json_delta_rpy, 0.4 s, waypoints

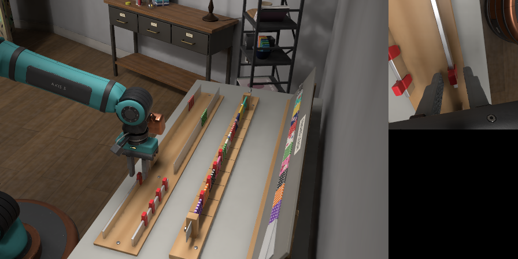R 520 245 45, 0 0 -100, -95 -33 0, 30. Camera 1203 -444 799, -49 69 -53, 81 59 2

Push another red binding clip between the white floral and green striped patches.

{"arm": {"position": {"x": 0.8, "y": 0.6, "z": 1.1}, "grip": 0.06}}
